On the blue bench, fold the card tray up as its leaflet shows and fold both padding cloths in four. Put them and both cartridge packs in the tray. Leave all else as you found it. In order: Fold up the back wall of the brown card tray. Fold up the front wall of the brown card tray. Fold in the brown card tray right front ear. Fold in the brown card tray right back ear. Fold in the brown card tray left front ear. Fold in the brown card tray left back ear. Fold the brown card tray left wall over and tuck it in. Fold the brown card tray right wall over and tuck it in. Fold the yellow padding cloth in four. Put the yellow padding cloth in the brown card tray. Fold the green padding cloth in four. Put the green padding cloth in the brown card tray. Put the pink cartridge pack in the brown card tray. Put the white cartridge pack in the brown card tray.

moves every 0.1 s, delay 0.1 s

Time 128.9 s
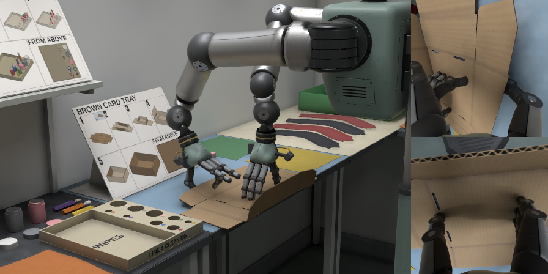C515 R543662704499600500441499419126t500423644i523574647m500574647r477575646e560541758 L501661699537589473428546552039t500531631i523399630m500474630r477399630e501553661

Rr500498501 Lt500495497
hold
Rt500502501 Lt500494496
Rt500503501m500499501
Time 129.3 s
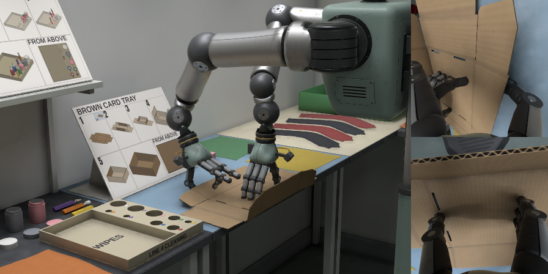C515 R543662704499600500441499419126t500423644i523574647m500575646r477575646e560542758 L501661699537589473428546552039t500530630i523399630m500474630r477399630e501554661

Lt500494496
Ri500499500r500497502
Rt500503501 L501496499t500494496
Rt500504502 L502493498502500502500
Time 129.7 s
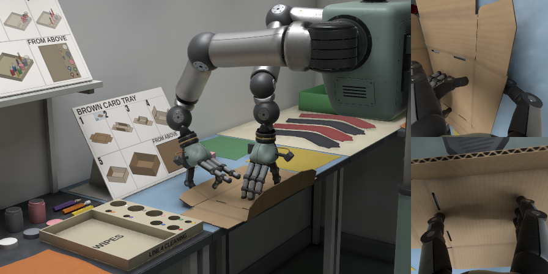C515 R543662704499600500441499419126t500423644i523574646m500575646r477575646e560542758 L501661699537589473428546552037t500529629i523399630m500474630r477399630e501554661

Rm500498501 L503489497503500503500t500494497
Rr500496502 L504488497
L505489497
Rt500505502r500496501 L506490496500500501500
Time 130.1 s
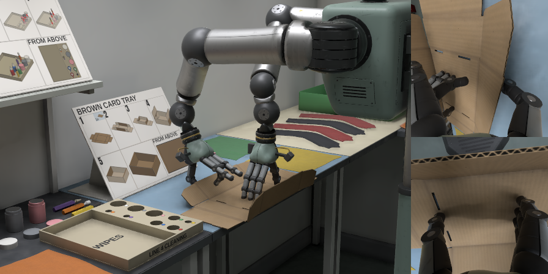C515 R543662704498600500441499419126t500423644i523574646m500574647r477575647e560541758 L502658698535590475427543553036t500528629i523399630m500474630r477399630e498550657

L506490496
Ri500499501 L506491495
L507492495
Rr500495502 L508492494t500494497
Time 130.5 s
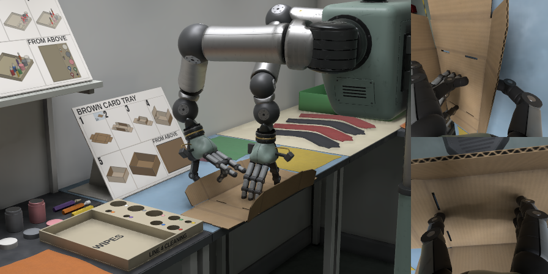C515 R543662703499600500441499419126t500423644i523574646m500574647r477575646e560541758 L504655696534590475427543553036t500528629i523399630m500474630r477399630e496548653

Rt500505503 L508493494
Rt500506503m500498501 L509494494
L509496494
L510497493
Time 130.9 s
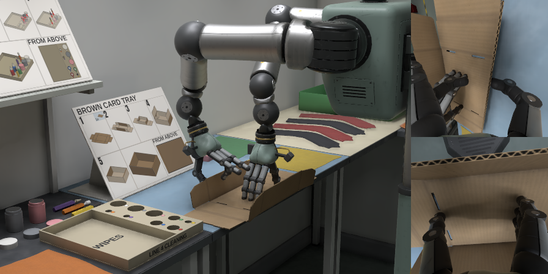C515 R543662703499600500442499419126t500424645i523575647m500574647r477574646e560542758 L507652694534591475427542553036t500528629i523399630m500474630r477399630e494546650

L510498492
Ri500498501m500497501 L510499492
Rt500506502r500495502 L510500493
L510501493
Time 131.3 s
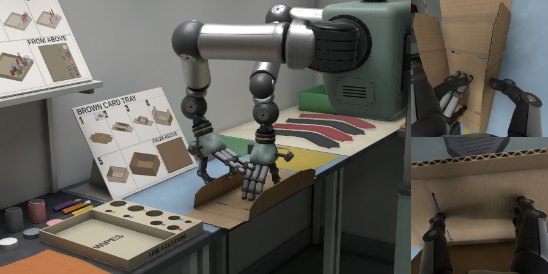C515 R543662703499600500442499419126t500424645i523575647m500574647r477574646e560542758 L511652691534591475427542553035t500526628i523399630m500474630r477399630e492545647

L509501493t500496499
Ri500497501 L506501495t500497499
Lt500498500
hold
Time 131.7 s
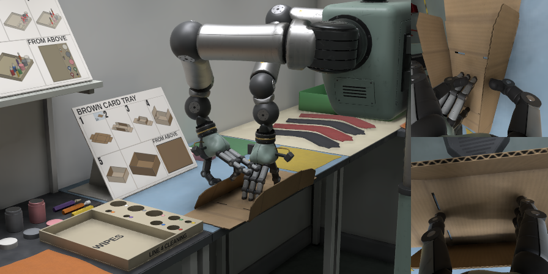C515 R543662703499600499442499419126t500424645i523575647m500574646r477574646e560542758 L513652690534591475427542553034t500525627i523399630m500474630r477399630e491545645

Lt500499500
L503501498t500499501
L505501496t500500501
Rt500507503i500497501 L507502494t500500501
Rm500497501 L507502494
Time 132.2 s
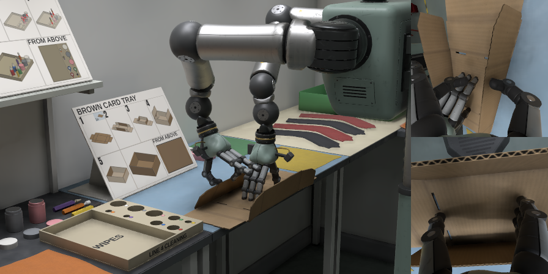C515 R543662703499600499442499419126t500424645i523575646m500574646r477574646e560542758 L514652689534591475426542553035t500526628i523399630m500474630r477399630e491545644

L507502494500499500500
L507503494t500499500
Ri500496501 L508505494
L507505495
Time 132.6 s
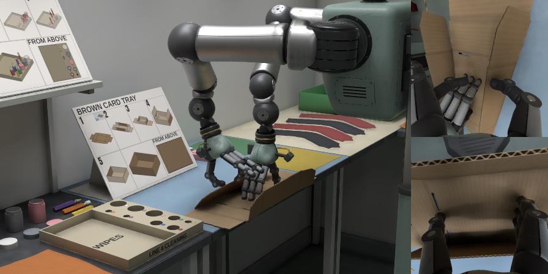C515 R543662703499600500442499419126t500424645i523574646m500574646r477574646e560542758 L516652687534591476426542553035t500527629i523399630m500474630r477399630e490546642

L507505495t500500501
Rr500495503 L507506495
L507507495
L507507495
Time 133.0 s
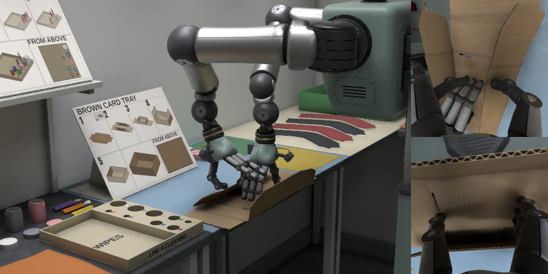C515 R543662703499600500442499419126t500424645i523574646m500574646r477574647e560542758 L518654686534591476426541553036t500528628i523399630m500474630r477399630e490547641

Ri500496502r500494502 L507507495
Rt500508503 L507506495
Lt500499503
Rm500497502
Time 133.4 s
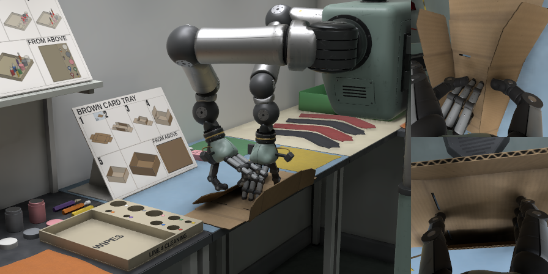C515 R543662703499600500442499419126t500424645i523574646m500574646r477574647e560542758 L518654686533591477425540553036t500528627i523399630m500474630r477399630e489548640

Lt500499504
Rr500494501
Ri500496502m500496501
hold
Lt500499504
hold
Rr500496502
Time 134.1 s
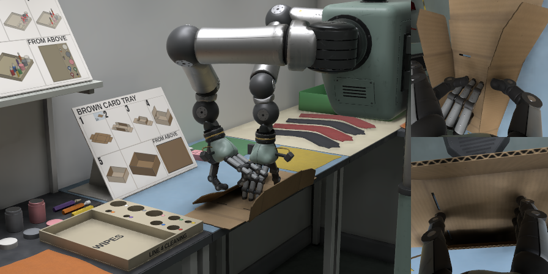C515 R543662703499600499442499419126t500424645i523574647m500574646r477573646e560542758 L518654686533592477425540553036t500528628i523399630m500474630r477399630e489547640

Lt500499504
Lt500499505
hold
Rr500496502
hold
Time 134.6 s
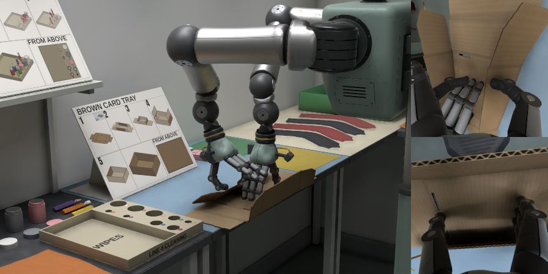C515 R543662703499600499442499419126t500424645i523574647m500574646r477573647e560542758 L518654686533592477425540553036t500527629i523399630m500474630r477399630e489547640

hold
hold
hold
Rm500496502
Rt500508503i500495502
Rr500497501 Lt500500503
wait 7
Lt500500502
hold
hold
hold
Rm500495501
hold
Lt500500502
Rr500498501
hold
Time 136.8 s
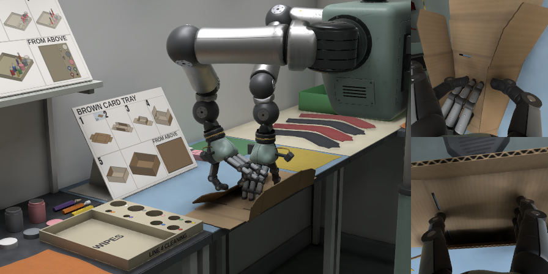C515 R543662703499600499442499419126t500424645i523574647m500574646r477574647e560542758 L518654686533592477425540553036t500528628i523399630m500474630r477399630e489547640

Rm500496502
Ri500494502
hold
Lt500499502
hold
hold
hold
Lt500498503
hold
hold
hold
Rm500496502r500498500
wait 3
Rr500498501
Lt500498502
hold
L505504497
L502500499
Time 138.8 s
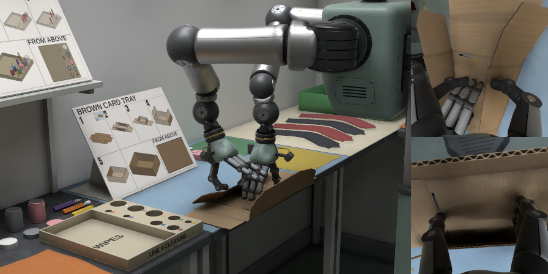C515 R543662703500600499442499419126t500424645i523574647m500574647r477574646e560542758 L518654686533591477425540553036t500528628i523399630m500474630r477399630e489548640

L498496502
L494495504
Ri500494502 L491495506
L490496508
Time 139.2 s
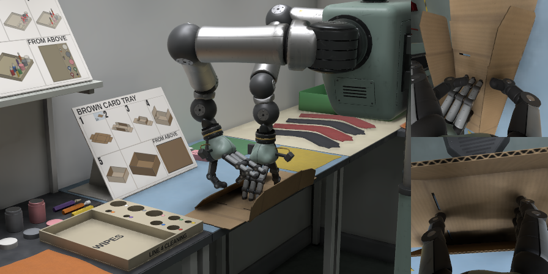C515 R543662703499600499442499419126t500424645i523574647m500574647r477574646e560542758 L517652687534591476426542553035t500526629i523399630m500474630r477399630e490546641

Rm500496501 L489497508
L489498508t500501500
Rt500507503 L489500508
Rr500498501 L489502508t500502500
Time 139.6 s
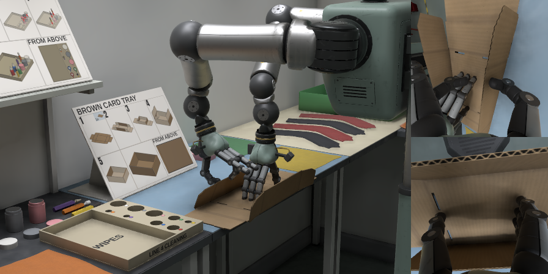C515 R543662703499600499442499419126t500424645i523574646m500574646r477574646e560542758 L512651690534591476426542553034t500526630i523399630m500474630r477399630e491545645

L488501508
Rr500499502 L486496507502500502500
L484490504504500505500t500501499
L483485499505500508500
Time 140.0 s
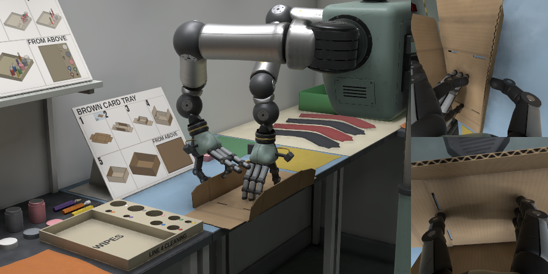C515 R543662703500600499442499419126t500424645i523574646m500574646r477574647e560542758 L506651694533591477426541553036t500527630i523399630m500474630r477399630e493545648

L482482494507500510500
Rt500507503 L481481489508500511500
Rr500498500 L484483488508500511500
L491490492505500507500
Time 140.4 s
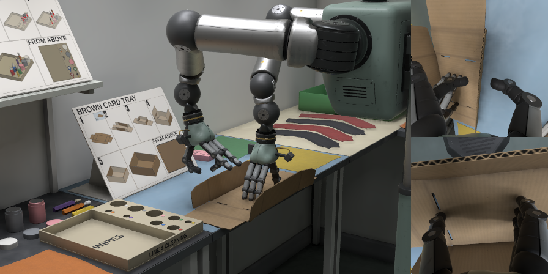C515 R543662703499600500442499419126t500424645i523574646m500574646r477574648e560542758 L498643692520597486421524556036t500528629i523399630m500474630r477399630e489537637

hold
Rm500497502r500498500
L501500501
hold
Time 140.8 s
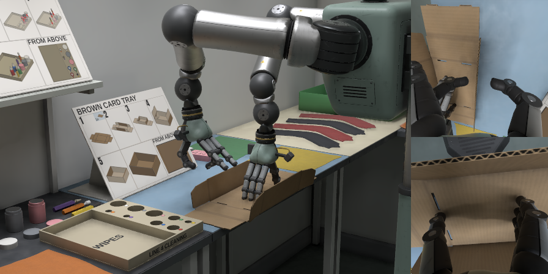C515 R543662703499600499442499419126t500424645i523574646m500574647r477574647e560542758 L495641690514599490420517557036t500528629i523399630m500474630r477399630e487535632

hold
L500500501
hold
Rm500497501r500499500
Ri500495503
